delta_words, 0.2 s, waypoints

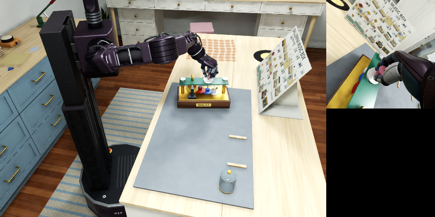R 182 667 1036, 0 100 0, 99 0 -15, 10, tips 13 27 104, 21 48 105, 6 50 105, -8 35 47, -18 35 43. Base. Camera 1704, -3 64 77, 100 5 0

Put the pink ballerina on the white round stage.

R down 6 ccw 1 close 10t501514496i499494498m499495498r500499501l500500500 B500500500
